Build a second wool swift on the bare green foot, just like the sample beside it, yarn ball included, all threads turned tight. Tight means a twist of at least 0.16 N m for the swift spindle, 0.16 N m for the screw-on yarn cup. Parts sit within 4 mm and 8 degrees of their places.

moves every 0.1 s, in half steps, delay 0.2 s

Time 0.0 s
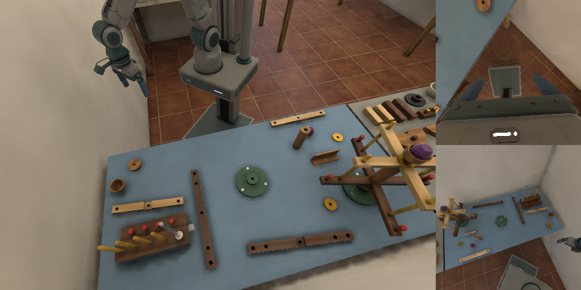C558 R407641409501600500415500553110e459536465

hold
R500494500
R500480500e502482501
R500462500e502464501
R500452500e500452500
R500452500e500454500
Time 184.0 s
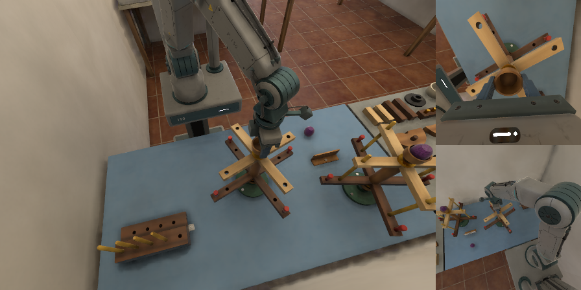C558 R527631329500600501500501400056e475529386

R499498502498620499500
R498498503498620499500
R499498504498620499500
R499498504498620499500
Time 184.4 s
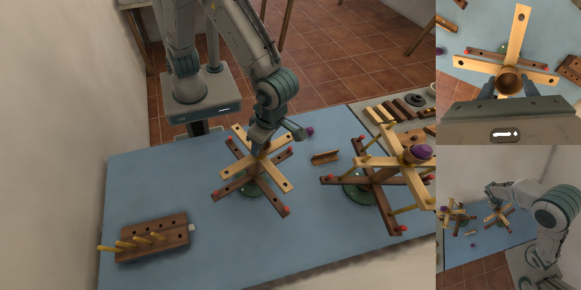C558 R527632329500600501426501433056e478528388

R499498504500618500500
R499498504500618500500
R499498504500618500500
R499498504500620500500
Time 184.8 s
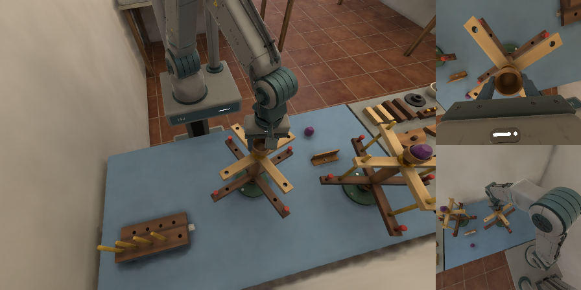C558 R527632329500600500400500510056e481528391

R501498506501620498500
R502498504501620498500
R502498504501618498500
R502498504500618500500
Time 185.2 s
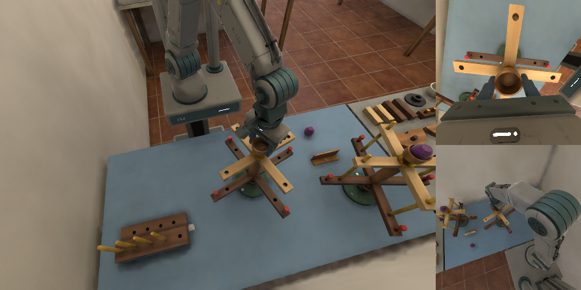C558 R527632329500600500441500580056e483528392

R502498504500612500512
R502498504498574499500
hold
R498500499500504500500
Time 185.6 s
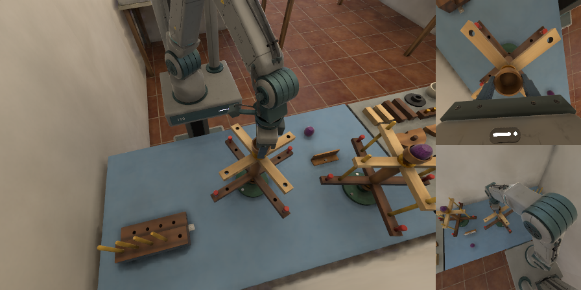C558 R527632329499600500525500597068e487528395

R498502499500492500500
R500500500500454500500
R500500500500412500500
R498498499502386501500
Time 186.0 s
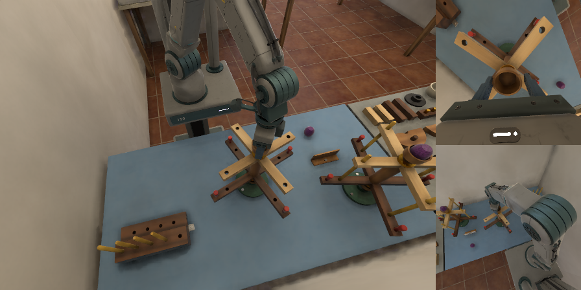C558 R527632330500600500526501596068e486528395

R498500499502382501500
R500500500500380500500
R500500500500380500500
R500500500499380502500
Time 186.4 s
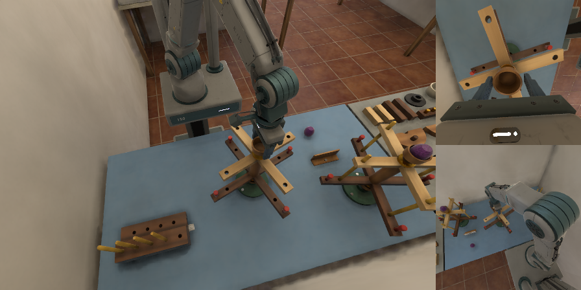C558 R527632330500600500452500588068e484528393

R500500500499382502500
R500500500500382500500
R498500499500382500500
R500500500500380500500
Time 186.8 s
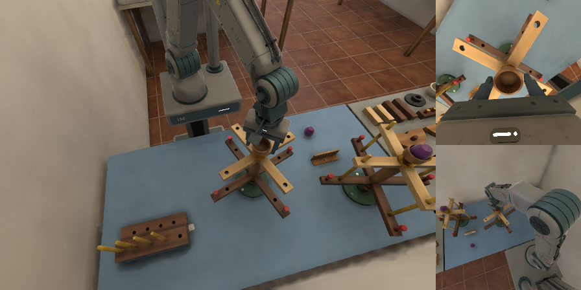C558 R527632330500600499403500523068e481528391

R500500500501380503500
R500500500501382503500
R500500500499382502500
R499500502500382500500
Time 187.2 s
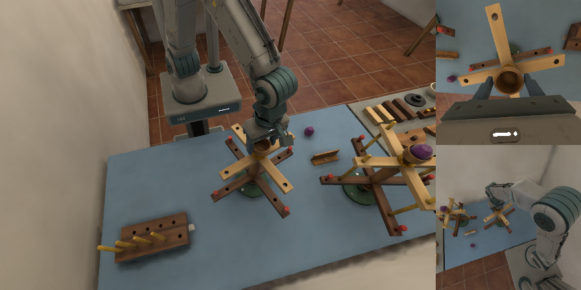C558 R527632330500600500418500443068e478528389

R499500502500380500500
R498500499501380503500
R500500500499380502500
R500500500500382500500
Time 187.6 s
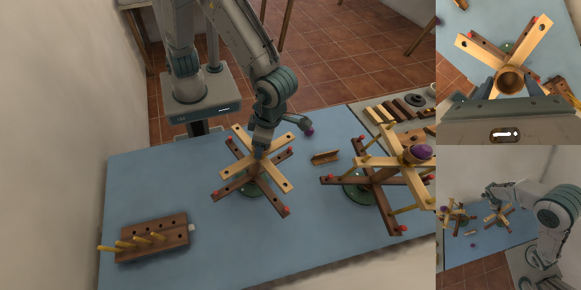C558 R527632330501600500486500401068e476529387

R500500500500390500500
R498500499502428501500
R500500500500470500500
hold
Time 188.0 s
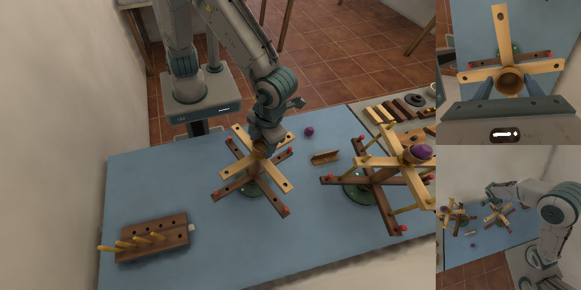C558 R527632330500600500560500420068e473529384

hold
R501500498
R501500498500500500487
R501500498
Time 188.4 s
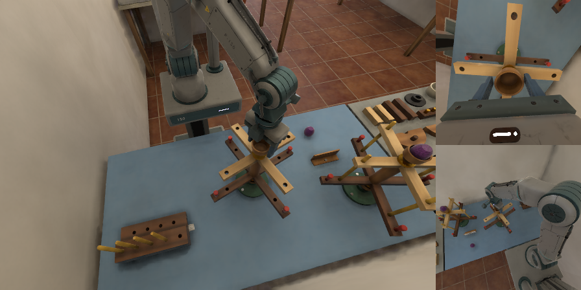C558 R527632330500600500565500424068e473529384

hold
hold
R500500500500508500500
R500500500500546500496
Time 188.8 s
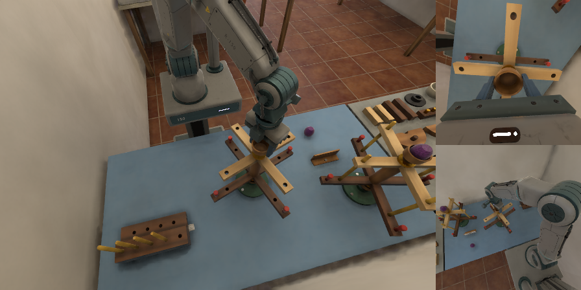C558 R527632329500600500565500424058e473529384

R500500500500588500500
R500500500500614500500
R500500500500620500500
R500500500500620500500
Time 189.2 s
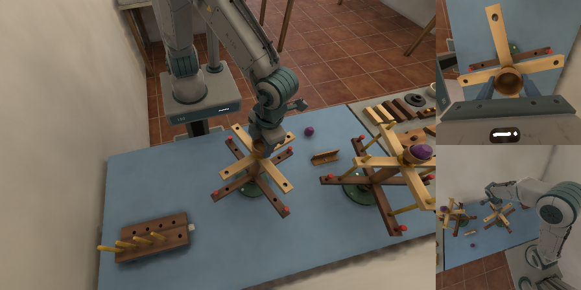C558 R527632329500600500520500402057e475529386

R500500500499620497500
R502500501499620497500
R501500503500620500500
R501500503501620498500
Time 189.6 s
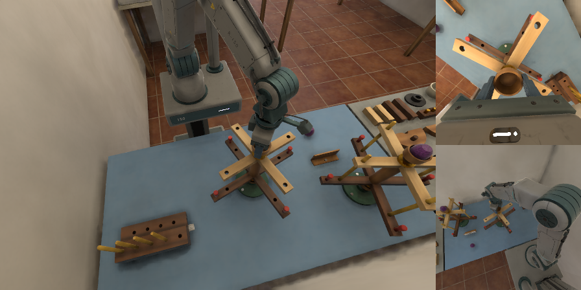C558 R527632329501600500440500420057e478528388

R501500503501620498500
R501498503501620498500
R501500503501620498500
R501500503499618497500
